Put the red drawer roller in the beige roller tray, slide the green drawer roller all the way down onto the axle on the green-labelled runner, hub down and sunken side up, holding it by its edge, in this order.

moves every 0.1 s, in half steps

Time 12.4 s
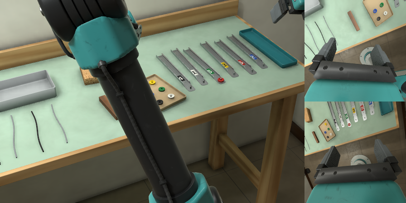C537 R595652545468579552594518529094 L467667511500587550599507487094

hold
R490518510499498498500 L511512516500498500500
R471544525499494496492 L527534539499494498492
R457566537498492494500 L540550557499490498500
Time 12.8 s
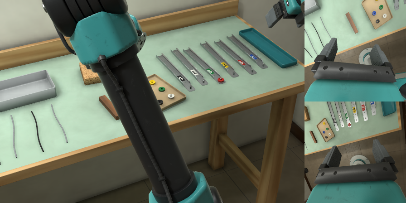C537 R591658549469581550593516532086 L471672517499587549599507490086

R453574540498490494491 L546556566500486497488
R450578544500488493500 L548560569499484496500
R452578543499488491490 L547558567499484496490
R450580544499488491500 L549558571499484496500
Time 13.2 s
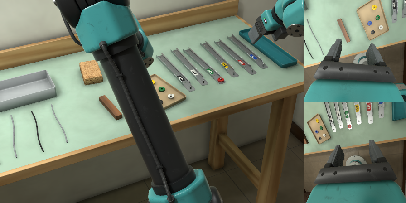C537 R580676558470583546591511540068 L481685532495587548600505502067

R449576543500488493489 L548558569499484496490
R452576543498488494500 L546558570500484497500
R449578543499486491489 L548560569499486498490
R449576543499486491500 L548558569499486498500
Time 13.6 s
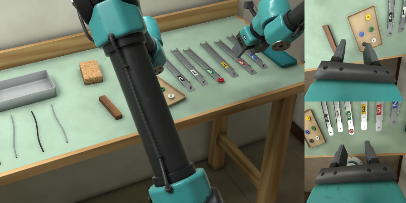C537 R569693567471586542587505549048 L492698547491588546599503514048

R450576544499488491496 L549558571500484497495
R452574543500488493500 L548556569500484497500
R454574542498488494500 L547556567499484496500
R459562536498492494500 L540548557500488497500
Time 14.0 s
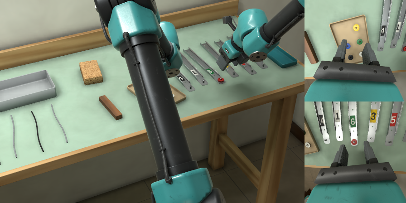C537 R559710576472588538583501556044 L502710562488589545597500526044

R465550530499494496500 L531540544499492498500
R479530519 L519522528
L506508513
R498500501
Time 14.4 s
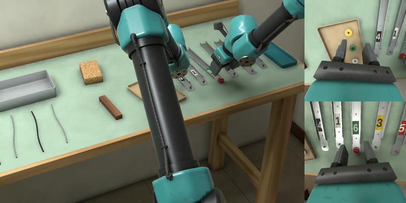C537 R555715580473589538582500558044 L505715567487589544596500528044

L500500500
hold
R501500502
hold
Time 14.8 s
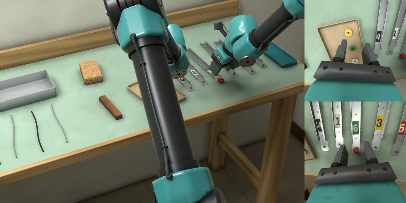C537 R555715580473588538582500558044 L506715567487589544596500528044

hold
R500502500500500500485 L500502500500500500485
R497514500 L498516501
R497528500 L494530502
